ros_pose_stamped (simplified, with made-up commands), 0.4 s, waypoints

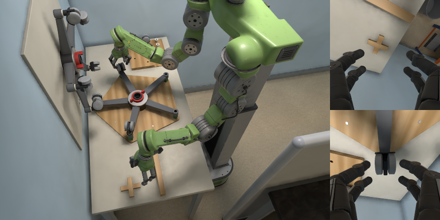R 448 -435 139, 7 -18 -98, 97 25 3, 54, tips 18 -35 146, 18 35 146, -18 35 146, -18 -35 146. L 481 300 176, 19 6 -98, -30 95 0, 78, tips 18 47 146, 18 -47 147, -18 -47 146, -18 47 147. Base. Camera 499 719 1259, -16 -54 -82, -96 28 1
right_pose: {position: {x: 0.4482, y: -0.4349, z: 0.1389}, orientation: {x: 0.612, y: 0.785, z: -0.049, w: 0.084}}
right_gripper: {position: 0.0538}
right_thumb: {thumb_x: 0.0180, thumb_y: -0.0345, thumb_z: 0.1461}
right_index: {index_x: 0.0184, index_y: 0.0353, index_z: 0.1464}
right_middle: {middle_x: -0.0184, middle_y: 0.0352, middle_z: 0.1460}
right_ring: {ring_x: -0.0184, ring_y: -0.0348, ring_z: 0.1463}
left_pose: {position: {x: 0.4814, y: 0.3003, z: 0.1759}, orientation: {x: -0.152, y: 0.983, z: 0.017, w: 0.100}}
left_gripper: {position: 0.0784}
left_thumb: {thumb_x: 0.0184, thumb_y: 0.0473, thumb_z: 0.1461}
left_index: {index_x: 0.0184, index_y: -0.0470, index_z: 0.1465}
left_middle: {middle_x: -0.0184, middle_y: -0.0473, middle_z: 0.1464}
left_ring: {ring_x: -0.0184, ring_y: 0.0474, ring_z: 0.1466}
base: {forward: 0.0000, left: 0.0000, turn_left: 0.000}

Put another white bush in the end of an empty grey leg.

right_pose: {position: {x: 0.4479, y: -0.4348, z: 0.1421}, orientation: {x: 0.612, y: 0.785, z: -0.050, w: 0.083}}
right_gripper: {position: 0.0543}
right_thumb: {thumb_x: 0.0180, thumb_y: -0.0342, thumb_z: 0.1456}
right_index: {index_x: 0.0184, index_y: 0.0351, index_z: 0.1464}
right_middle: {middle_x: -0.0184, middle_y: 0.0351, middle_z: 0.1461}
right_ring: {ring_x: -0.0184, ring_y: -0.0345, ring_z: 0.1464}
left_pose: {position: {x: 0.4819, y: 0.3006, z: 0.1788}, orientation: {x: -0.152, y: 0.983, z: 0.017, w: 0.099}}
left_gripper: {position: 0.0785}
left_thumb: {thumb_x: 0.0184, thumb_y: 0.0477, thumb_z: 0.1461}
left_index: {index_x: 0.0184, index_y: -0.0478, index_z: 0.1465}
left_middle: {middle_x: -0.0184, middle_y: -0.0471, middle_z: 0.1463}
left_ring: {ring_x: -0.0184, ring_y: 0.0474, ring_z: 0.1465}
base: {forward: 0.0000, left: -0.0001, turn_left: 0.000}
